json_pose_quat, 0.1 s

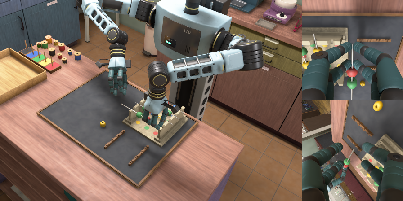R 492 -29 168, 56 53 -63, -62 -23 -75, 32, tips 19 -24 131, 19 24 131, -19 24 131, -19 -24 131. L 515 172 144, 0 5 -100, 100 0 0, 0, tips 19 7 131, 19 -8 131, -19 -8 131, -19 7 131. Base. Camera 1174 576 949, -62 -41 -67, -61 79 8
{"right": {"position": [0.492, -0.029, 0.168], "rotation": [0.412, -0.777, 0.463, -0.116], "gripper": 0.032, "thumb": [0.019, -0.024, 0.131], "index": [0.019, 0.024, 0.131], "middle": [-0.019, 0.024, 0.131], "ring": [-0.019, -0.024, 0.131]}, "left": {"position": [0.515, 0.172, 0.144], "rotation": [0.018, -0.707, -0.706, -0.017], "gripper": 0.000, "thumb": [0.019, 0.007, 0.131], "index": [0.019, -0.008, 0.131], "middle": [-0.019, -0.008, 0.131], "ring": [-0.019, 0.007, 0.131]}, "base": [0.000, 0.000, 0.000]}

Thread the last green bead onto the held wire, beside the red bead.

{"right": {"position": [0.504, -0.051, 0.159], "rotation": [0.342, -0.836, 0.387, -0.185], "ring": [-0.019, -0.024, 0.130]}, "left": {"position": [0.515, 0.172, 0.143], "thumb": [0.019, 0.003, 0.130], "index": [0.019, 0.000, 0.128], "middle": [-0.019, -0.002, 0.128], "ring": [-0.019, 0.002, 0.129]}}
